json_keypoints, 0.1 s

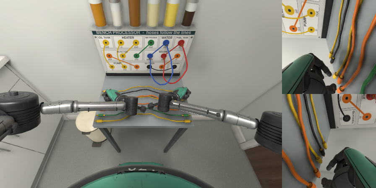R 453 -238 40, -6 -71 -70, 98 -16 8, 10, tips 15 29 125, 15 65 125, 6 43 75, -10 41 66, -21 40 59. L 439 181 40, -4 71 -70, -99 -15 -8, 10, tips 15 -29 124, 15 -64 126, 6 -44 74, -10 -40 66, -21 -39 60. Base. Head 0 50. Camera 102 0 579, 60 0 -80, 0 -100 0
{"right": {"points": [459.6, -152.8, 124.0, 438.1, -235.9, 38.9, 467.8, -240.7, 41.4], "thumb": [15.0, 28.7, 124.5], "index": [15.0, 64.6, 125.3], "middle": [6.5, 43.4, 74.5], "ring": [-9.8, 40.7, 66.3], "little": [-20.9, 39.6, 59.4]}, "left": {"points": [444.3, 96.1, 123.8, 424.2, 179.3, 38.4, 453.7, 183.7, 40.9], "thumb": [14.9, -29.1, 124.3], "index": [15.0, -64.5, 125.6], "middle": [6.1, -43.5, 74.4], "ring": [-9.9, -40.1, 66.2], "little": [-21.0, -38.7, 59.9]}, "base": [0.0, 0.0, 0.000], "head": [0.002, 0.873]}

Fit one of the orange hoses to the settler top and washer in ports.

{"right": {"points": [458.3, -151.7, 107.7, 437.2, -234.9, 22.4, 467.2, -239.8, 25.2], "thumb": [15.0, 28.4, 124.3], "index": [14.7, 64.6, 125.1], "middle": [6.4, 43.5, 74.7], "ring": [-9.9, 40.7, 66.3], "little": [-21.4, 39.6, 58.7]}, "left": {"points": [447.5, 97.3, 108.5, 430.0, 180.7, 23.5, 449.6, 184.2, 25.2], "thumb": [15.9, -40.1, 121.3], "index": [17.0, -52.5, 122.6], "middle": [6.1, -43.5, 72.4], "ring": [-9.9, -40.1, 64.2], "little": [-21.0, -39.7, 57.9]}, "base": [0.1, 0.1, 0.000]}
